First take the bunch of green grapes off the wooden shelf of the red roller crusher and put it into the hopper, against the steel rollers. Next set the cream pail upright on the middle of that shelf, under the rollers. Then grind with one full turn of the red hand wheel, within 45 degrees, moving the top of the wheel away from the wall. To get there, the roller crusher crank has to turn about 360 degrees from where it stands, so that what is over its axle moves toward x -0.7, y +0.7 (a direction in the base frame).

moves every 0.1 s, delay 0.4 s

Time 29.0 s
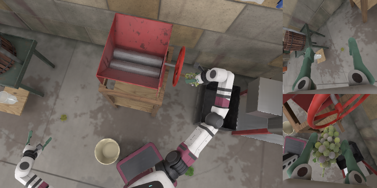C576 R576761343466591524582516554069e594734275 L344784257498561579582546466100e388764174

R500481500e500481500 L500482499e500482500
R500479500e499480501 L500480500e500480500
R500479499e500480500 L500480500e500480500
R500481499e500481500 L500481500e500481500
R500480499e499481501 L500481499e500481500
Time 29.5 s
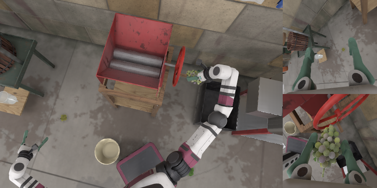C576 R576750343466591524582516554069e594723275 L344773257498561579582546466100e388753174

R500481500e499481501 L500482500e500481500
R500481500e500481500 L500481500e500481500
R500480499e500481500 L500481499e500481500
R500480499e500481500 L500481499e500481500
R500480499e500481500 L500481500e500481500
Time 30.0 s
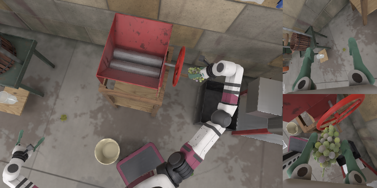C576 R576739343466591524582516554069e594712275 L344762257498561579582546466100e388743174

R499481499e499481501 L500481500e500481500
R500482500e500481500 L500482500e500482500
R500480500e499481501 L499481499e500481500
R500481499e500482500 L500483499e500482500
R500484499e501483499 L500485500e501483500
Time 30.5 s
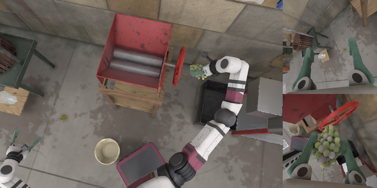C576 R576729343466591524582516554069e594702275 L344752257498561579582546466100e388732174

R500488499e501484499 L500488500e501485500
R500492500e501489500 L500492499e501490500
R500496500
hold
hold
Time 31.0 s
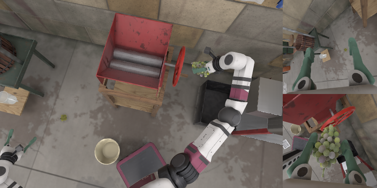C576 R576719343466591524582516554069e594692275 L344742257498561579582546466100e388722174

hold
R500498499
R499498499
R489497503
R477495508501501500500
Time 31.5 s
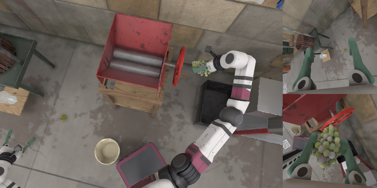C576 R576717343466591524582516554069e594689275 L344740257498561579582546466100e388720174

R465494513502503501500
R458493516502504501500 L499500500
R453493518502504500500
R451494518503505499500
R451497517503506499500
R451499516503506500500
